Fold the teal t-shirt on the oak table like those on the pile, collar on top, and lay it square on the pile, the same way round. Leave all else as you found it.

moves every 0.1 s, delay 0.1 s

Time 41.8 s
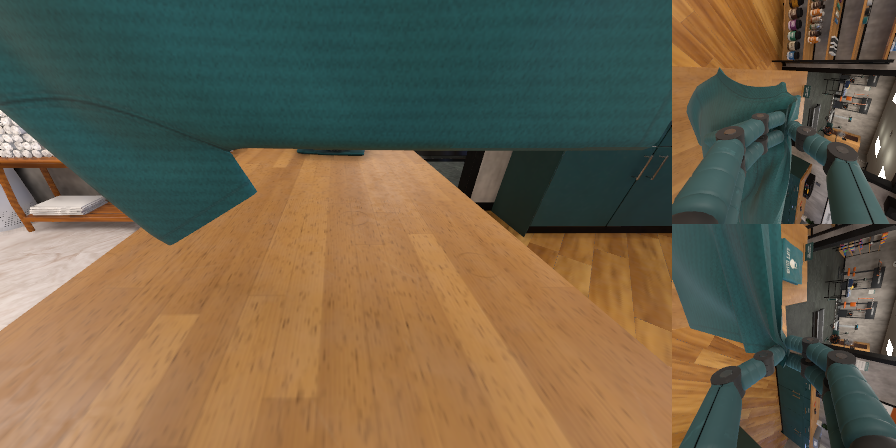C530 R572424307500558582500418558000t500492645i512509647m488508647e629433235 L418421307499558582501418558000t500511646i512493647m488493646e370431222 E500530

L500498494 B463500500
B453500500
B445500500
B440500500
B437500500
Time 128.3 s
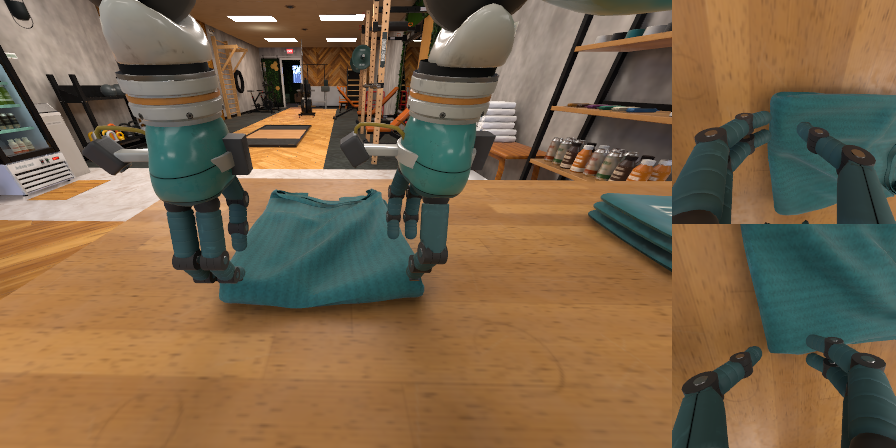C530 R522543309500599514500486599048t500467646i512532646m488532646e594477282 L471540304500599513499487599028t500523645i512478647m488478646e402463279 E500530

R500508501 L500509500
R500510500 L500510500
R499510501 L500510500
R499511501 L500511500
R500511500 L499512500
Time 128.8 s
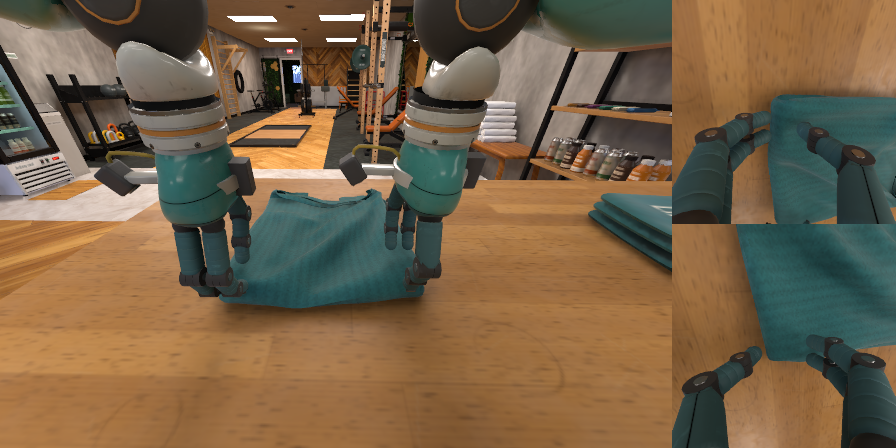C530 R522548310500599514500486599048t500467646i512532646m488532646e593479282 L471545304500599513499487599028t500523645i512478647m488478646e402466279 E500530

R500511500 L499512500
R500510501 L500510500
R500510501 L500509500501501500500
R500509501 L500509500
R500508500 L500508500
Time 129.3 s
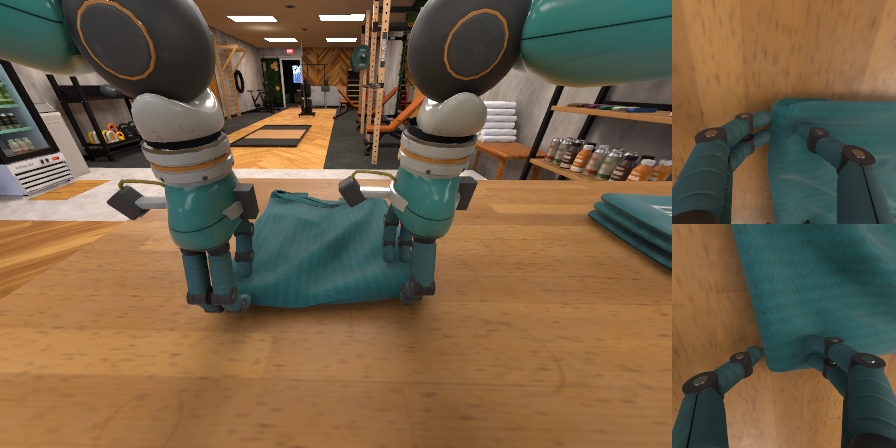C530 R522553310500599514500486599048t500467646i512532646m488532646e593483281 L471551304500599514500486599028t500523645i512478647m488478646e403469279 E500530

R500506500 L500506500e501500501
L500504500
R500501500
hold
Rm500500501
Rt500504500i500496501m500496501 Lt500497500i500504500m500504500
R500501499t500505500i500496500m500495500 L500500499t500496500i500505500m500505500
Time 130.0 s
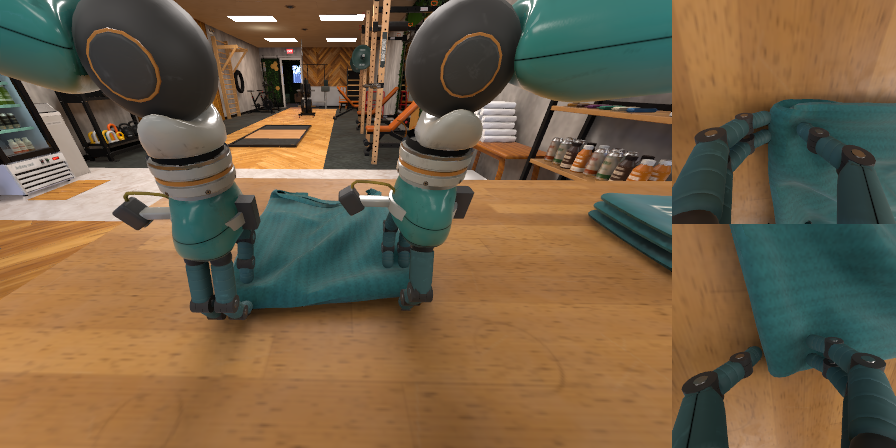C530 R522555310500599514500486599048t500467646i512532646m488532647e593484281 L471553305500599514500486599028t500523645i512478647m488478647e403470279 E500530

R500501498t500505500i500495500m500495500 L500501498t500496500
R500501497t500505500i500495500m500494500 L500501497t500495500i500505500m500505500
Rt500505500i500495500 L500501497t500495500i500505500m500505500
R500501498t500505500i500495500m500494500 L500501497t500495500i500505500m500505500
R500501497t500505500i500495500m500494500 L500501497t500494500i500506500m500505500
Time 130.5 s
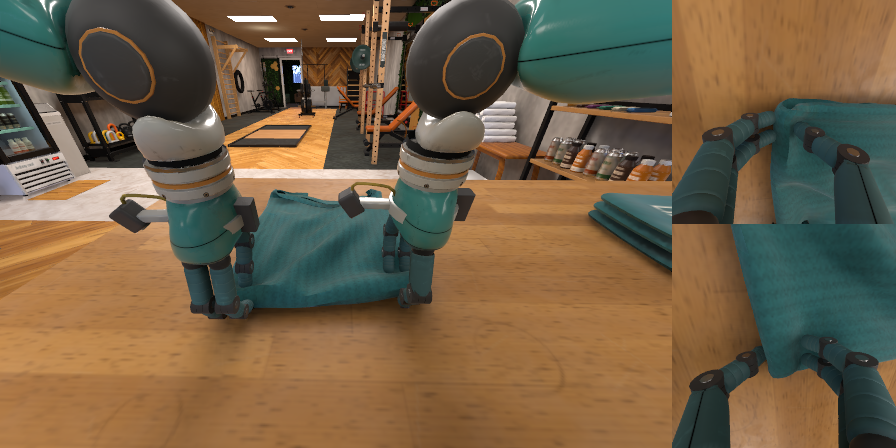C530 R522556309500599514500486599035t500474646i512526647m488526647e593484281 L471553303500599514500486599018t500519646i512484647m488485647e403470279 E500530

Rt500505500i500495500m500494500 Lt500499500i500506500m500506500
R500501498t500505500i500495500m500493499 L500501498t500499499i500507499m500506499
R500501498t500506500i500495500m500493499 Li500508499m500507499
R500501497t500506500i500494500m500493499 Li500508499m500507499
R500501497t500506500i500494500m500493500e500497500 Li500507499
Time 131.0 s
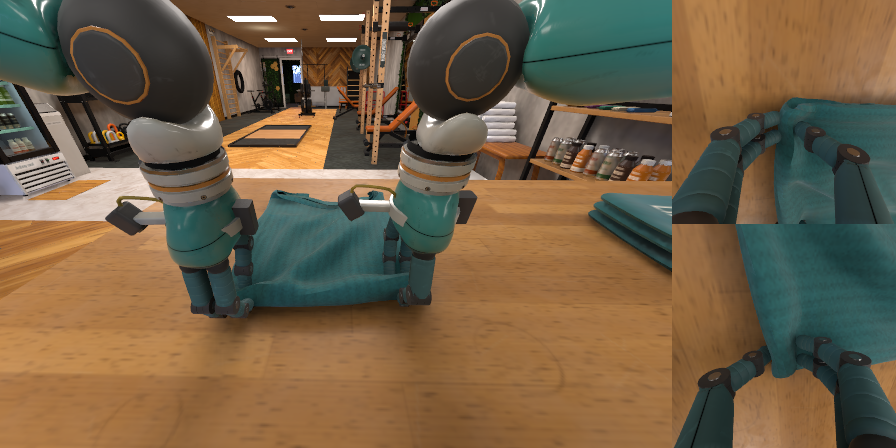C530 R522556308500599514500486599022t500481646i512521647m488521647e593485281 L471553302500599514500486599014t500521646i512490648m488491647e403470279 E500530

Rt500506499i500494499 Lt500497499i500508499m500506500
R500501498t500506499i500493499m500493499 Li500508499m500506500
R500502497t500506499i500493499m500492499 Lm500506499
Rt500506500m500492499 Lt500492497i500506497m500505497
Rt500506500i500493500m500495499 Lt500483494i500511494m500510495
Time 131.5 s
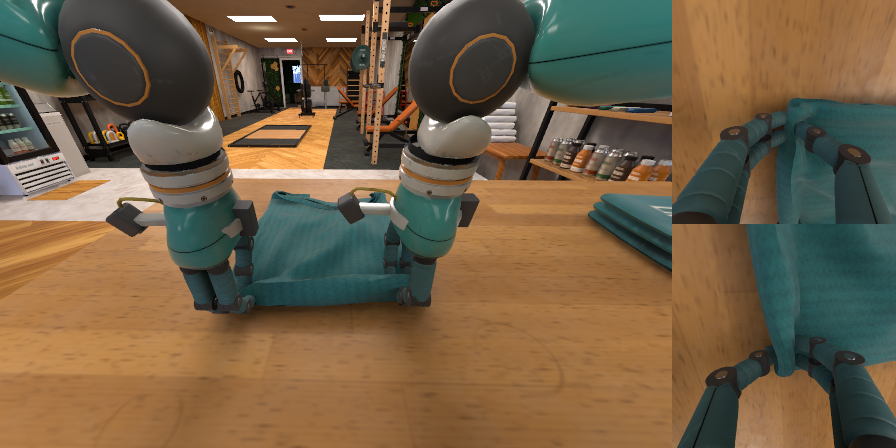C530 R521556307500599514500486599012t500487646i512516647m488516648e593484281 L471554302500599514500486599008t500521646i512496648m488497647e403470279 E500530

Rt500505498i500495499m500494498 Lt500476490i500516491m500515492
Rt500514493i500487495m500486494 Lt500476489i500517491m500515492
Rt500522488i500481491m500479491
R501502500t500523487i500479491m500478491
Rm500480492
Rt500521489
hold
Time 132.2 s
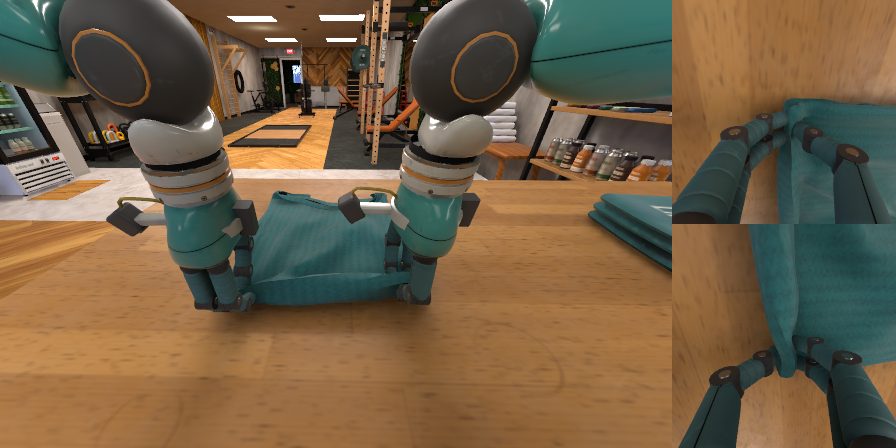C530 R522556307500599514500486599004t500491645i512514647m488512647e593484281 L471553303500599514500486599002t500517645i512498646m488499646e403470279 E500530

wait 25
R500498500 L499496501
R500493501 L500491502
R500489502i500481492 L500488503
R500487503 L500488503
R500487503 L500487504
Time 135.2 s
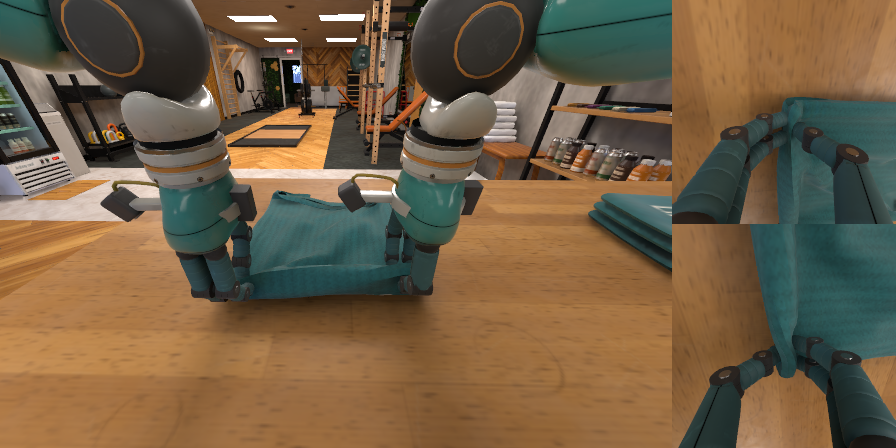C530 R522552307500599514500486599004t500491645i512513647m488512647e593482281 L471549303500599514500486599002t500517645i512498646m488499646e403468279 E500530

R500486503 L500486504
R500485504 L500485504
R500485504 L500485503
R500485503 L500485504
R500484504 L500484505
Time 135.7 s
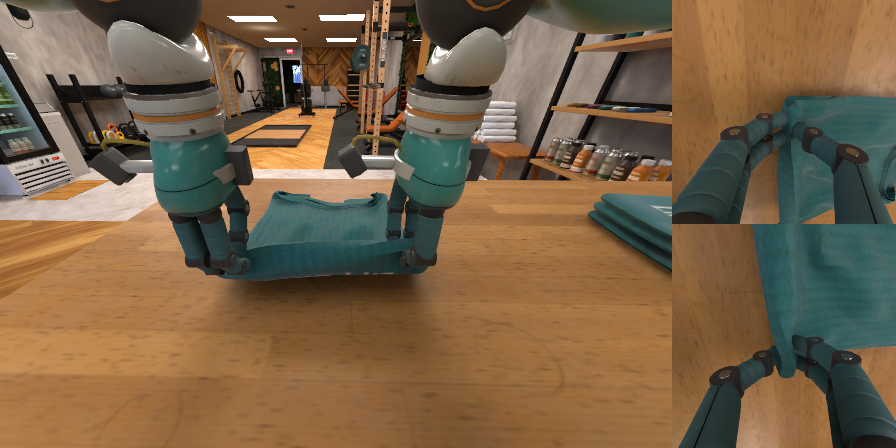C530 R522544309500599514500486599004t500491645i512513647m488512647e594478282 L471541305500599514500486599002t500517645i512498646m488499646e402464279 E500530

R500483505 L500483505
R500483505 L500483505
R500483505501500500500 L500483506
R500483505 L500483506501499500500
R500483506501500500500 L500483507502499500500
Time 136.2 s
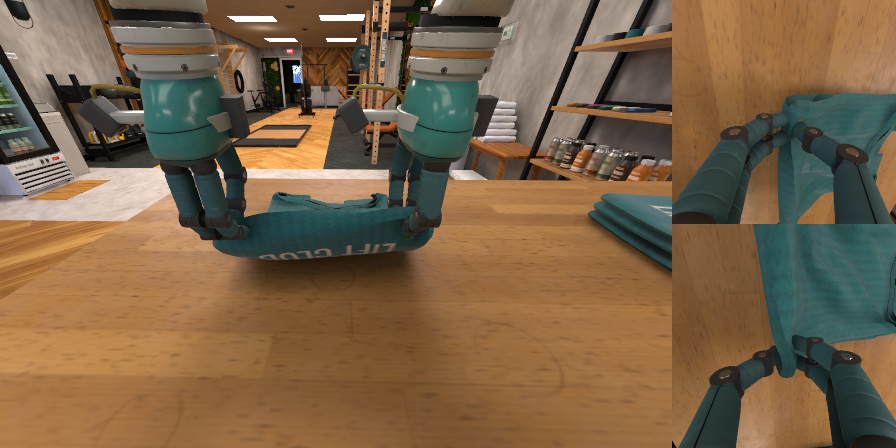C530 R522535312500599515500485599004t500491645i512513647m488512647e593473282 L471532308500599515500485599002t500517645i512498646m488499646e402459278 E500530

R500483507502500500500 L500483508502500500500e500488499
R500482508502500500500e499487501 L500482509502500500500
R500481509502500500500 L500482510502500500500
R500481510503500500500 L500482511502500500500
R500482510 L500483512502500500500
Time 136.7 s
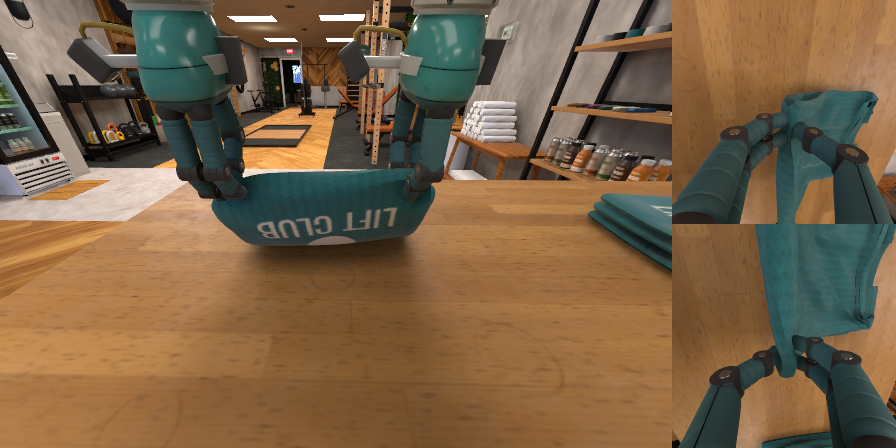C530 R521525317500598518500482598004t500491645i512513647m488512647e593467283 L471522313500598518500482598002t500517645i512498646m488499646e402453277 E500530

R500482510502500500500 L500482512503500500500
R500482511503500500500 L500481512503500500500
R501481511503500500500 L500481513502500500500
R501481510502500500500 L500482513502500500500
R500481510502500500500 L500482512503500500500
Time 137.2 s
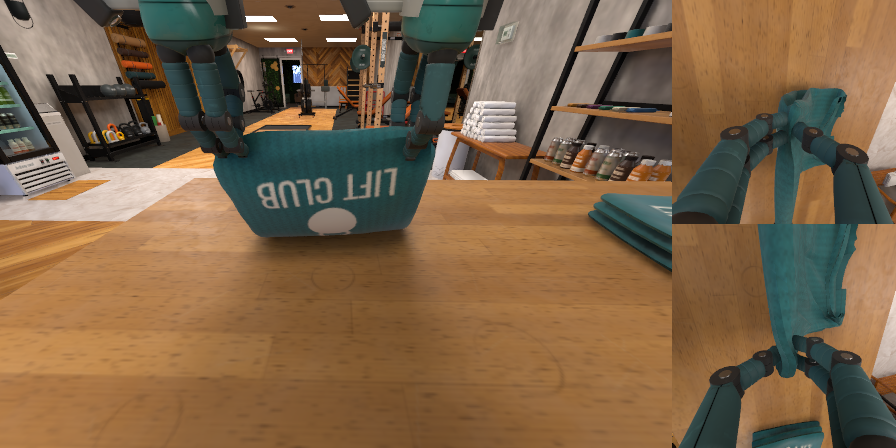C530 R522514323500597523500477597004t500492645i512513647m488512647e592462283 L471512320500597523500477597002t500517645i512498646m488499646e403449277 E500530

R499481509503500500500 L500481511503500500500
R500480508503500500500 L500481510503500500500
R500480508503500500500 L500481509503500500500
R500481506503500500500 L500481507502500500500
R500480504503500500500 L500480506502500500500
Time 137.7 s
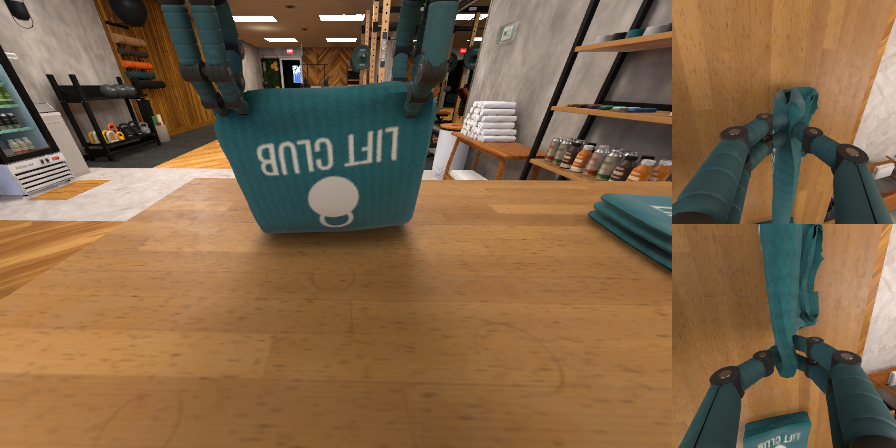C530 R522504328500596528500472596004t500492645i512513647m488512647e590457283 L471501326500596528500472596002t500517645i512498646m488499646e404445277 E500530

R501479503503500500500 L500479504503500500500
R500479501503500500500e500486498 L500480502503500500500
R500480500503500500500 L500480500503500500500
R500480499503500500500 L500480500504500500500
R500480499504500500500 L500479500504500500500e500487495
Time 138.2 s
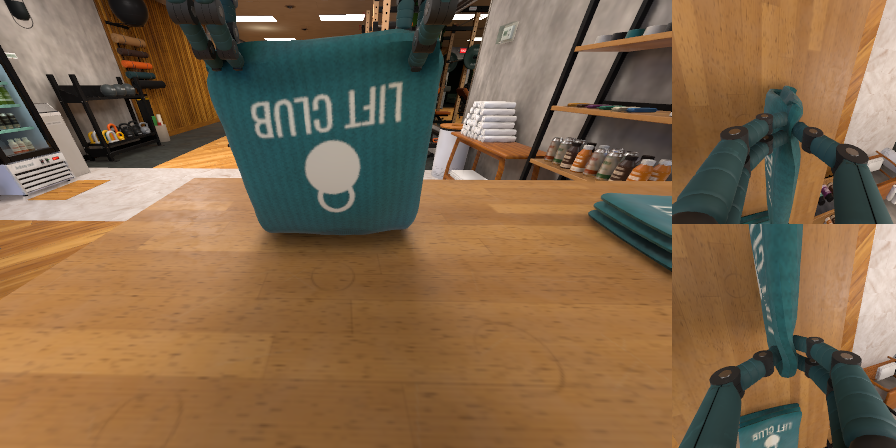C530 R522492329500594533500467594004t500492645i512513647m488512647e590451283 L471490327500594533500467594002t500517645i512498646m488499646e405440276 E500530

R500480499504500500500 L500479500504500500500
R500480499504500500500 L500479499504500500500
R500480499503500500500 L500480499504500500500
R500480499503500500500 L500480500504500500500
R500481499504500500500 L500480500503500500500
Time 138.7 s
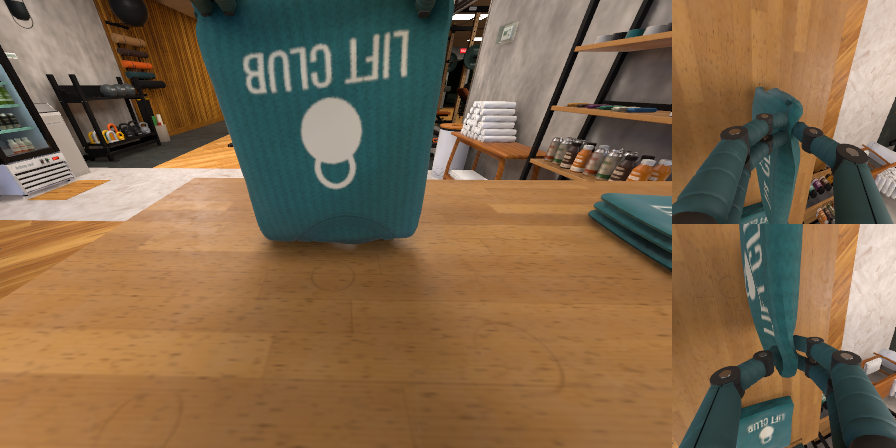C530 R522481329499592540500460592004t500492645i512514647m488513647e590445281 L471479327500592540500460592002t500517645i512498646m488499646e404434273 E500530

R500481498504500499500 L500480500503500500500
R500481498503500499500 L500481500504500500500
R500481499503500500500 L500482500504500500500
R500482499504500500500 L500482500503500500500
R500483498504500500500 L500482499503500500500
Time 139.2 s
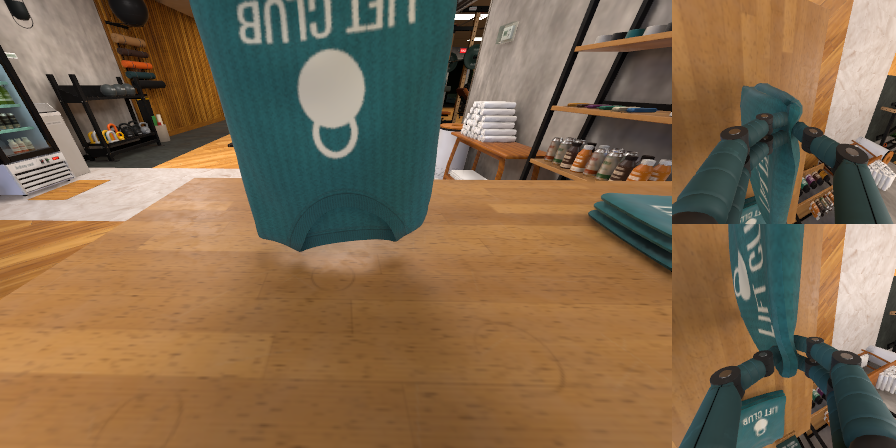C530 R522470328500589546500454589004t500492645i512514647m488513647e590440280 L471468327500589546500454589002t500517645i512498646m488499646e404430271 E500530

R500483498503500500500 L500483499503500500500
R500484497503500500500 L500483498503500500500
R500485497503500500500 L500484497503500500500
R501485496503500500500e501490495 L500485496503500500500
R501485496502500500500e501490495 L500485496503500500500
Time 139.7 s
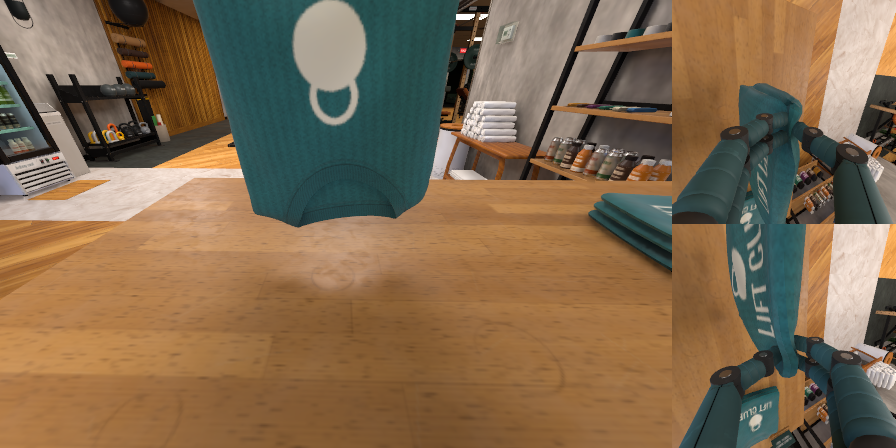C530 R522461327500586551500449586004t500492644i512514647m488513647e589436279 L471459326500586551500449586002t500517645i512498646m488499646e405427269 E500530

R500486495502500500500 L500486496503500500500
R499487495502500500500 L500487496502500500500
R500487495503500500500 L500486495502500500500
R500487495503500500500 L500487495503500500500
R500489495502500500500 L500488495
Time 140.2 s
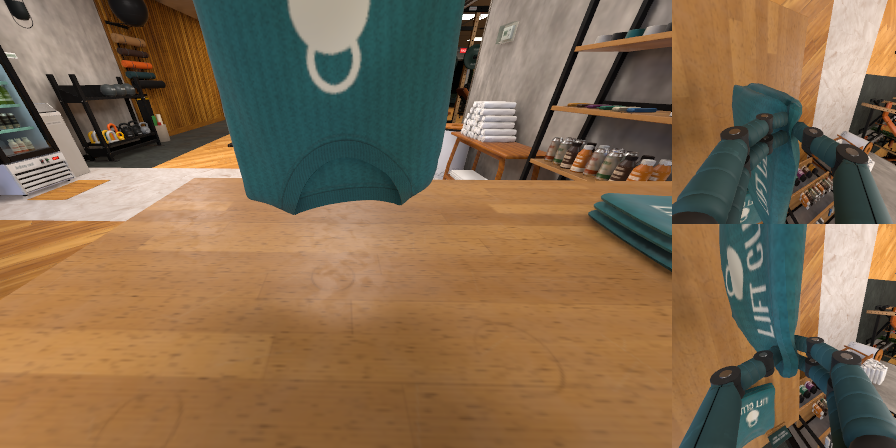C530 R522454325500583555500445583004t500492644i512514647m488513647e590432276 L471451324500584555500445584002t500517645i512498646m488499646e405424267 E500530

R500489496502500500500 L500488495502500500500
R500489496e501491495 L500489496502500500500
R500490496502500500500e502489493 L500491496502500500500
R500491496e502489493 L500491496
R500492496501500500500e502491494 L500491496502500500500
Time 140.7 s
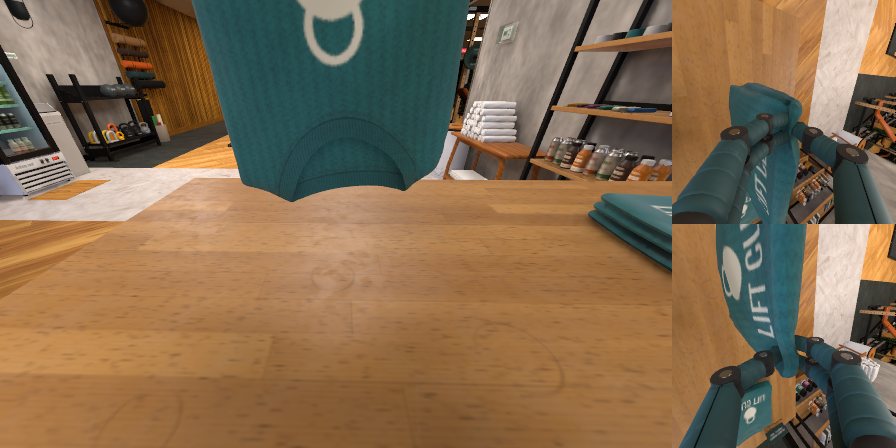C530 R522448322500581558500442581004t500492644i512514647m488513647e590428274 L471446322500582558500442582002t500517645i512498646m488499646e404421265 E500530

R500496498501500500500e501495497 L500495498
Le500496497
hold
hold
Li500516491
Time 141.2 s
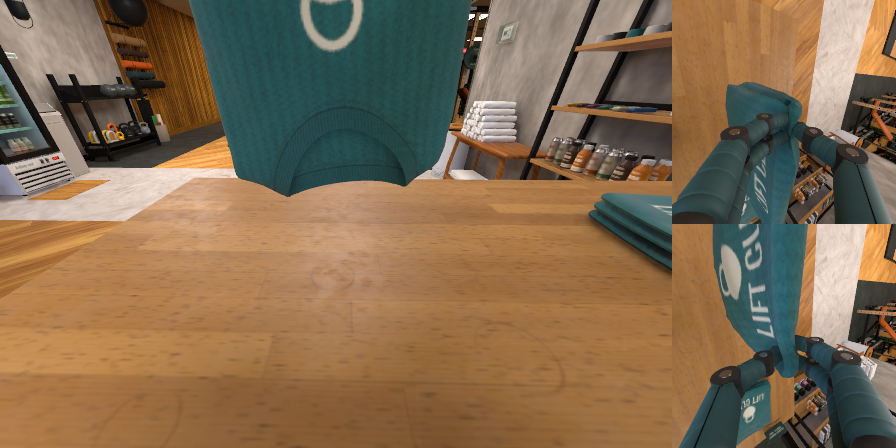C530 R522446322500581559500441581004t500492644i512514647m488513647e590425272 L471443321500581559500441581002t500517645i512498646m488499646e404419264 E500530

hold
hold
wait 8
R500499500
B500499500
B499498500
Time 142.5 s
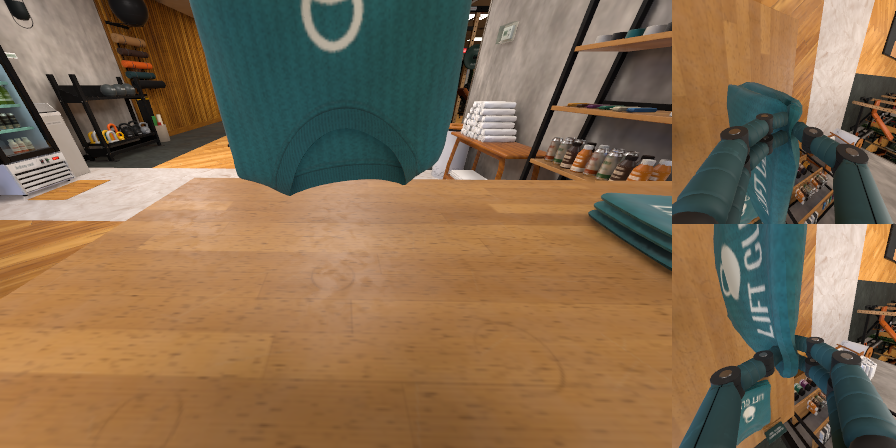C530 R522446322500581559499441581004t500492644i512514647m488513647e590425273 L471444321500581559500441581002t500517645i512498646m488499646e404419264 E500530

B499496500
B499495500
B499494500
B499492500
B499490500
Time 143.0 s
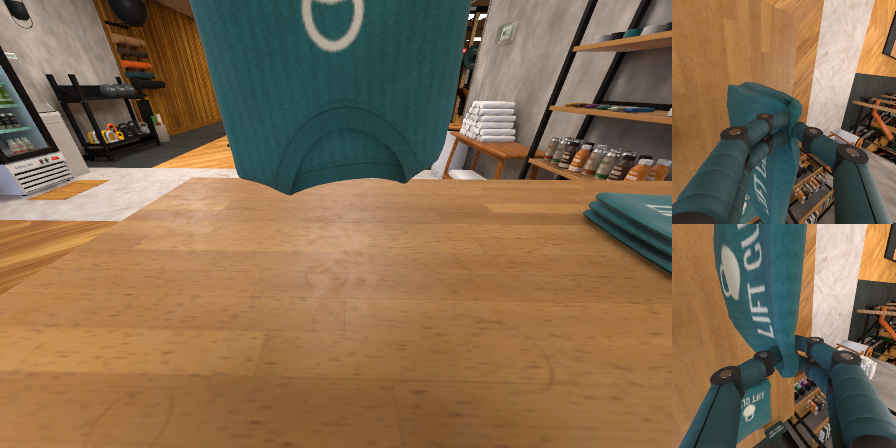C530 R522446322500581559499441581004t500492644i512514647m488513647e590425273 L471444321500581559500441581002t500517645i512498646m488499646e404419264 E500530

B499489500
B499488500
B498487500
B498486500
B498484500
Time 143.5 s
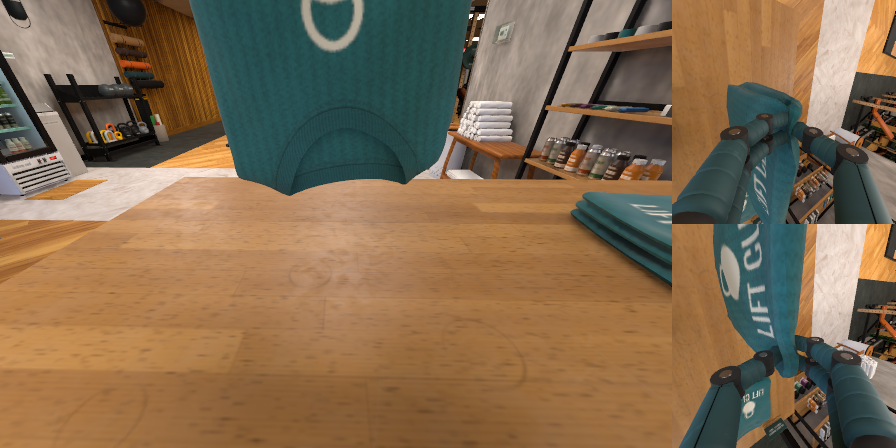C530 R522446322500581559499441581004t500492644i512514647m488513647e589425273 L471444321500581559500441581002t500517645i512498646m488499646e404419264 E500530

B497483500
B497482500
B497480500
B497479500
B497478499
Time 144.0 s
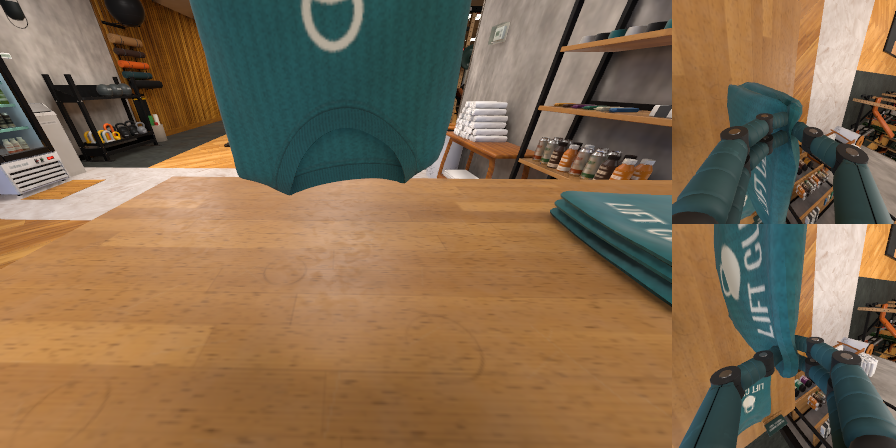C530 R522446322500581559499441581004t500492644i512514647m488513647e589425273 L471444321500581559500441581002t500517645i512498646m488499646e403419264 E500530

B497477499
B497475500
B496474500
B496474500
B496472500
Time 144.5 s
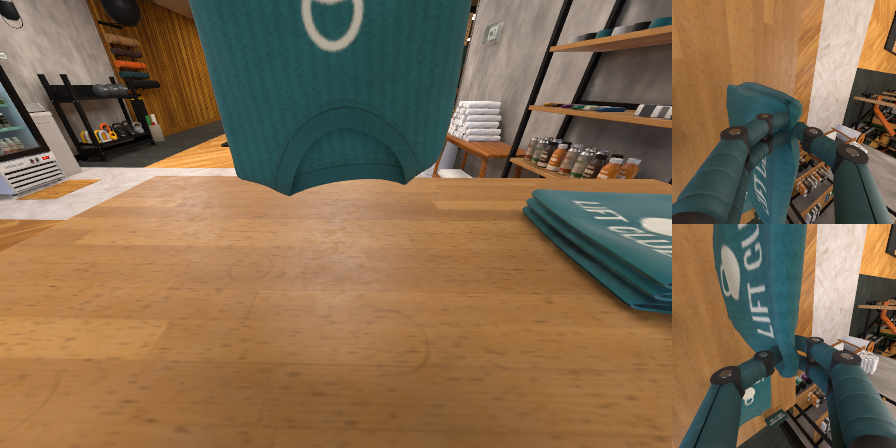C530 R522446322500581559499441581004t500492644i512514647m488513647e588425273 L471444321500581559500441581002t500517645i512498646m488499646e403419264 E500530

B496471500
B496470500
B496470500
B496469500
B495468500
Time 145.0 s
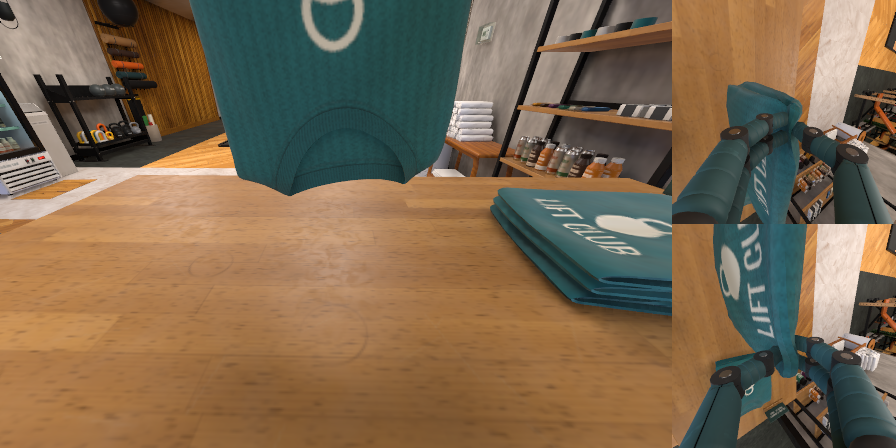C530 R522446322500581559499441581004t500492644i512514647m488513647e588425273 L471444321500581559500441581002t500517645i512498646m488499646e402419264 E500530

B495467499
B495466499
B495465500
B495464500
B495464500
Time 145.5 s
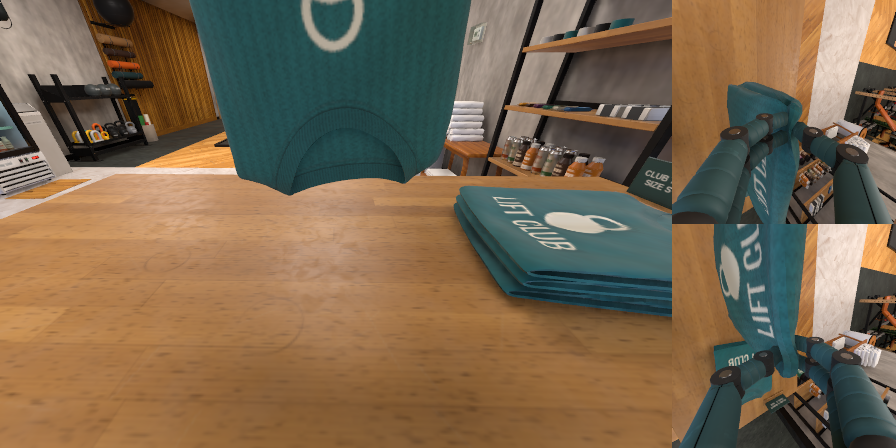C530 R522446322500581559499441581004t500492644i512514647m488513647e588425273 L471444321500581559500441581002t500517645i512498646m488499646e402419264 E500530

B495463500
B495463500
B495462500
B495462500
B495461499
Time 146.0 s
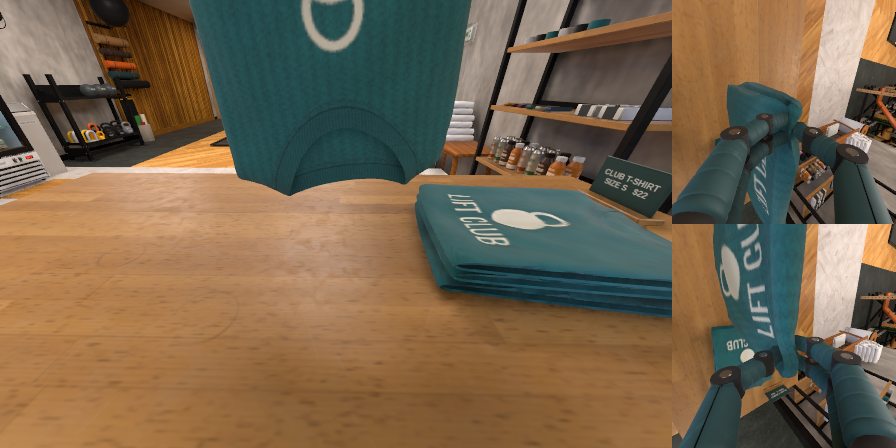C530 R522446322500581559499441581004t500492644i512514647m488513647e588425273 L471444321500581559500441581002t500517645i512498646m488499646e402419264 E500530

B494461499
B494460500
B494460500
B494459500
B495460500
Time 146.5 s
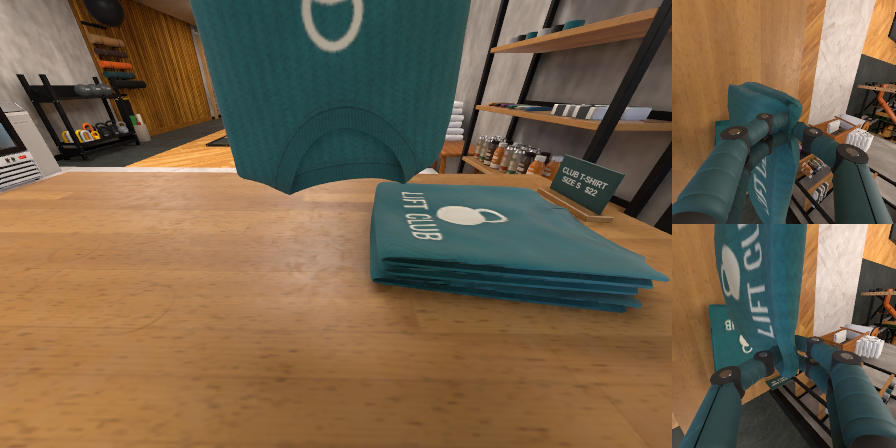C530 R522446322500581559499441581004t500492644i512514647m488513647e588425273 L471444321500581559500441581002t500517645i512498646m488499646e402419264 E500530

B495460500
B494460500
B494459500
B494459499
B494459499
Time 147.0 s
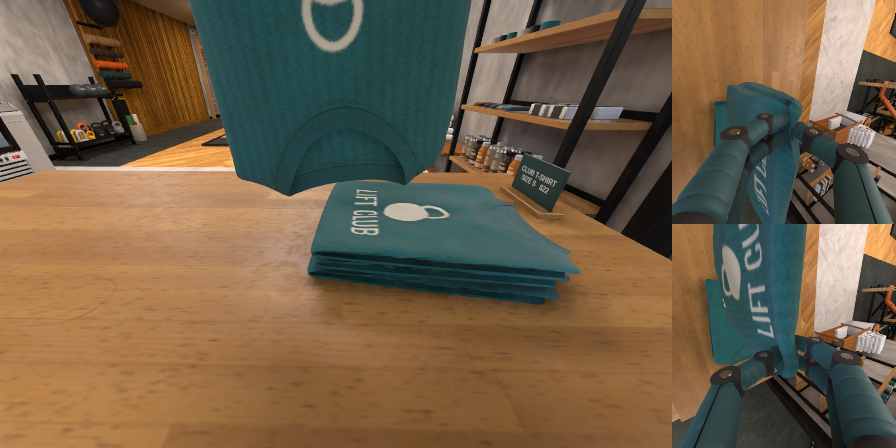C530 R522446322500581559499441581004t500492644i512514647m488513647e588425273 L471444321500581559500441581002t500517645i512498646m488499646e402419264 E500530

B495459500
B495459500
B494460500
B494460500
B494460500
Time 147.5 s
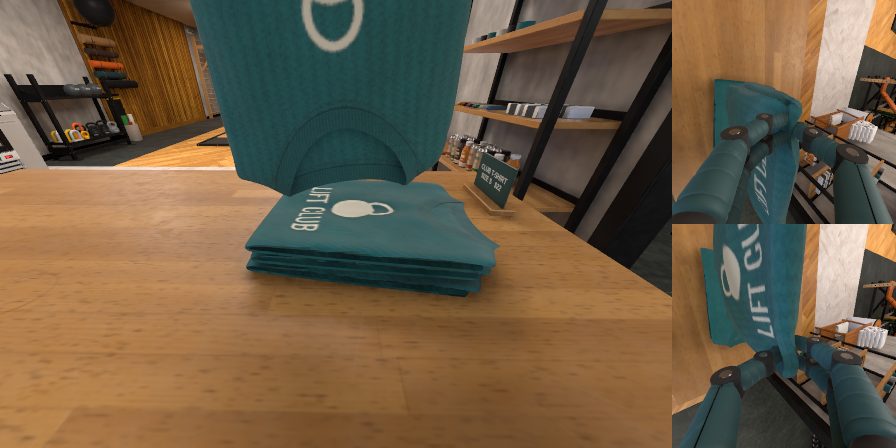C530 R522446322500581559499441581004t500492644i512514647m488513647e588425273 L471444321500581559500441581002t500517645i512498646m488499646e402419264 E500530

B494460499
B495460499
B495461500
B495462500
B495462500
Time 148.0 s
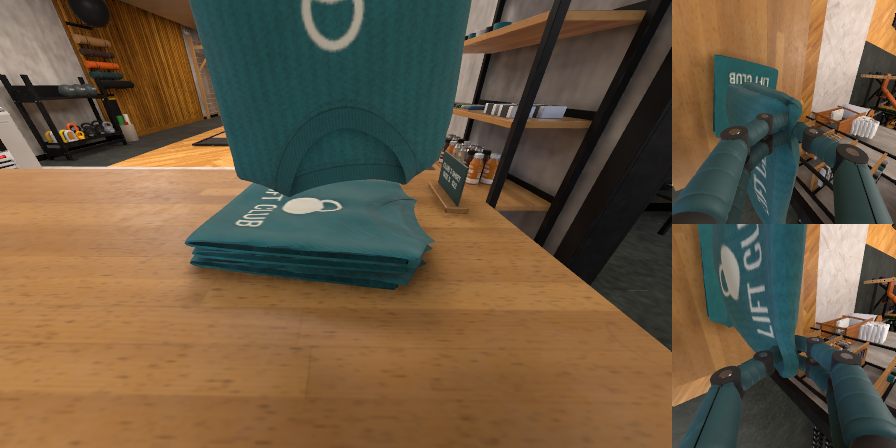C530 R522446322500581559500441581004t500492644i512514647m488513647e588425273 L471444321500581559500441581002t500517645i512498646m488499646e402419264 E500530

B495462500
B494463500
B494464500
B495464500
B495465500
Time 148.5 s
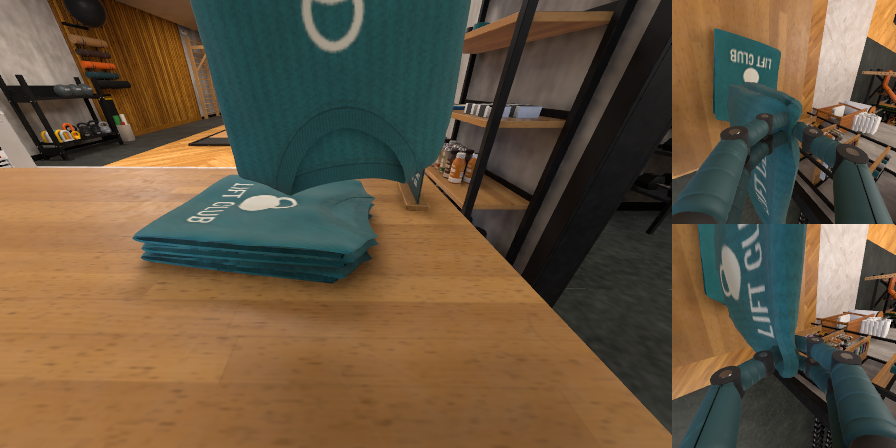C530 R522446322500581559499441581004t500492644i512514647m488513647e588425273 L471444321500581559500441581002t500517645i512498646m488499646e402419264 E500530

B495466499
B496466499
B496467500
R500500500 B495468500
B495470500
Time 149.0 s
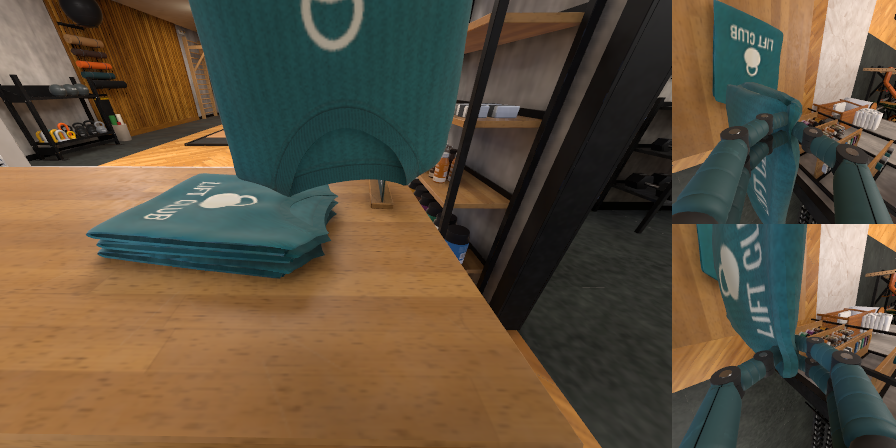C530 R522446322500581559499441581004t500492644i512514647m488513647e588425273 L471444321500581559500441581002t500517645i512498646m488499646e402419264 E500530

B496471500
B496471500
B496472500
B497473500
B497474500
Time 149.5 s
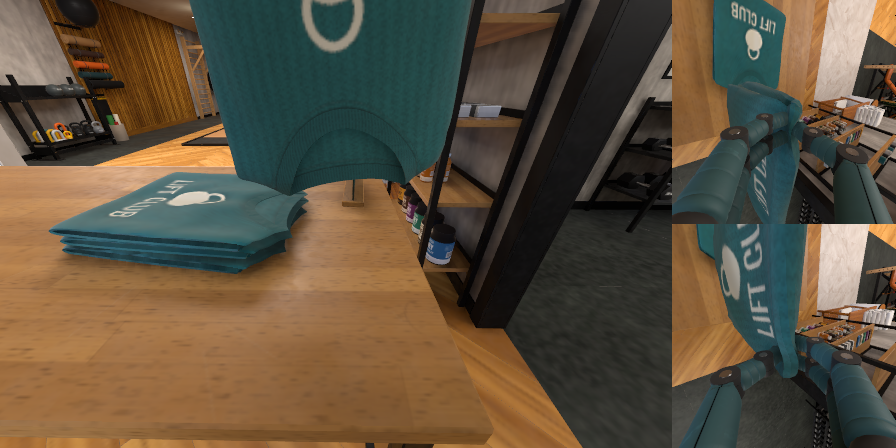C530 R522446322500581559500441581004t500492644i512514647m488513647e588425273 L471444321500581559500441581002t500517645i512498646m488499646e403419264 E500530

B496475500
B496476500
B497478499
B497479499
B497480500
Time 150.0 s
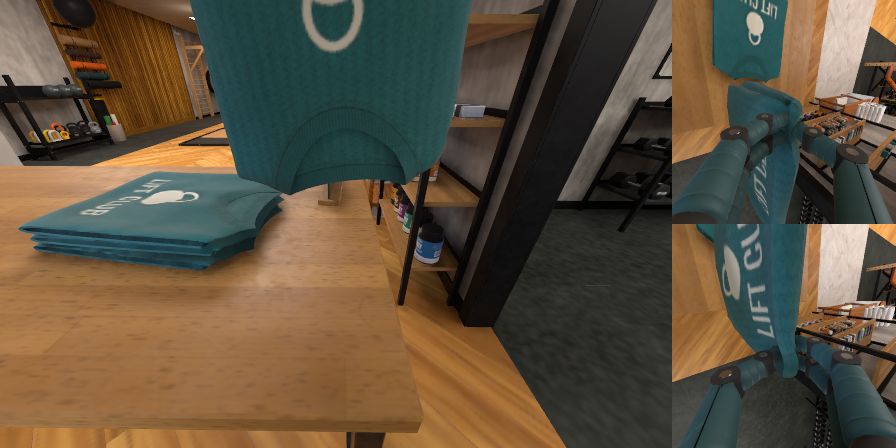C530 R522446322500581559500441581004t500492644i512514647m488513647e589425273 L471443321500581559500441581002t500517645i512498646m488499646e403419264 E500530

B498481500
B498483500
B498484500
B498485500
B498486500
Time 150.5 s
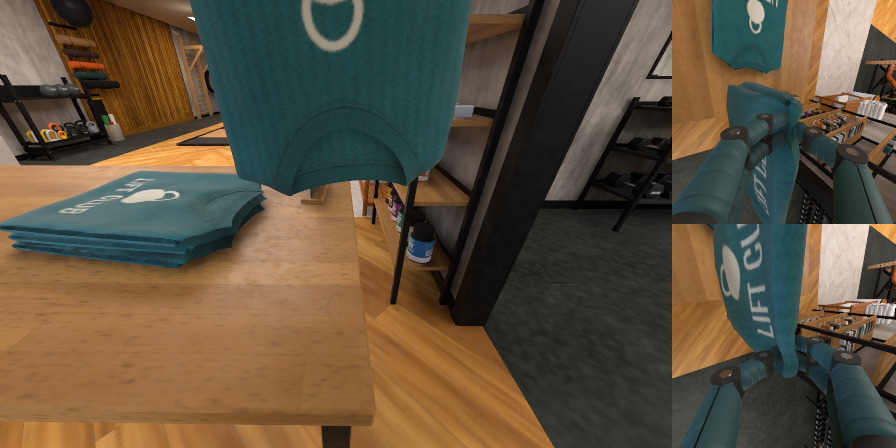C530 R522446322500581559499441581004t500492644i512514647m488513647e589425273 L471444321500581559500441581002t500517645i512498646m488499646e403419264 E500530

B498488500
B498489500
B499490500
B499492500
B499494500
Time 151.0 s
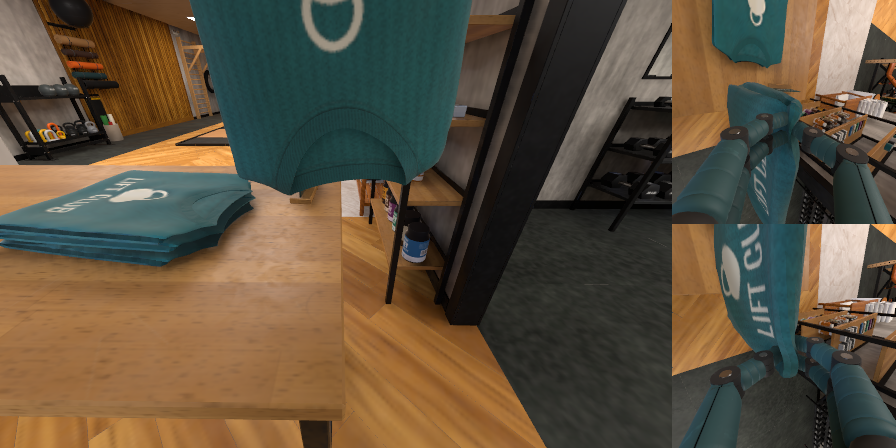C530 R522446322500581559499441581004t500492644i512514647m488513647e590425273 L471444321500581559500441581002t500517645i512498646m488499646e404419264 E500530

B499495500
B499496500
B500497500
hold
B500499502
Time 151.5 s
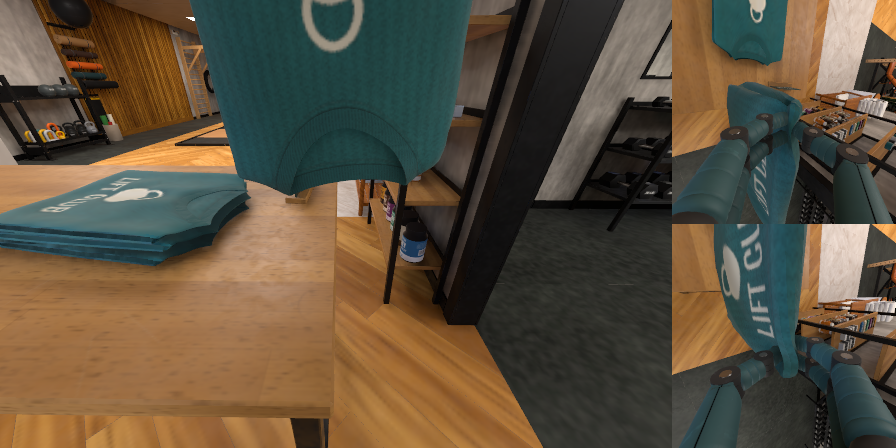C530 R522446322500581559499441581004t500492644i512514647m488513647e590425273 L471444321500581559500441581002t500517645i512498646m488499646e404419264 E500530

B500497507
B500493513
B500490519
B500487525
B500484531
